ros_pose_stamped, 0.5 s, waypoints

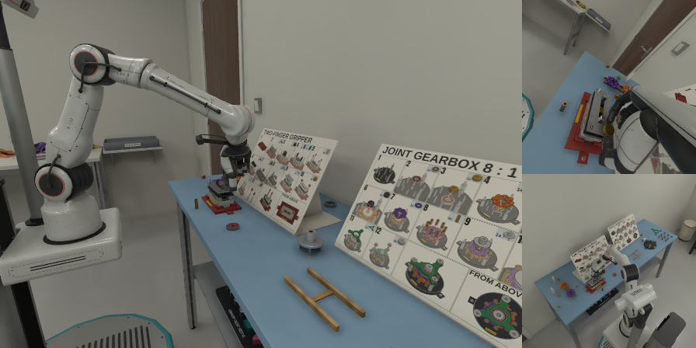R 557 -97 72, 2 3 -100, 27 96 3, 15, tips 20 39 155, 29 87 156, 9 63 99, -14 59 88, -31 58 79. Base. Camera 232 -1001 387, 43 86 -26, 89 -45 -1
pose: {position: {x: 0.5569, y: -0.0972, z: 0.0715}, orientation: {x: 0.137, y: 0.990, z: 0.014, w: 0.007}}
gripper: {position: 0.0146}
thumb: {thumb_x: 0.0204, thumb_y: 0.0393, thumb_z: 0.1546}
index: {index_x: 0.0292, index_y: 0.0874, index_z: 0.1562}
middle: {middle_x: 0.0090, middle_y: 0.0631, middle_z: 0.0990}
ring: {ring_x: -0.0141, ring_y: 0.0588, ring_z: 0.0881}
little: {little_x: -0.0311, little_y: 0.0582, little_z: 0.0793}
base: {forward: 0.0000, left: 0.0000, turn_left: 0.000}

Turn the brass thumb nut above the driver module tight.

pose: {position: {x: 0.5572, y: -0.0972, z: 0.0716}, orientation: {x: 0.137, y: 0.990, z: 0.014, w: 0.007}}
gripper: {position: 0.0006}
thumb: {thumb_x: 0.0136, thumb_y: 0.0532, thumb_z: 0.1530}
index: {index_x: 0.0359, index_y: 0.0740, index_z: 0.1538}
middle: {middle_x: 0.0090, middle_y: 0.0631, middle_z: 0.0987}
ring: {ring_x: -0.0142, ring_y: 0.0587, ring_z: 0.0878}
little: {little_x: -0.0305, little_y: 0.0583, little_z: 0.0789}
base: {forward: 0.0001, left: 0.0001, turn_left: 0.000}
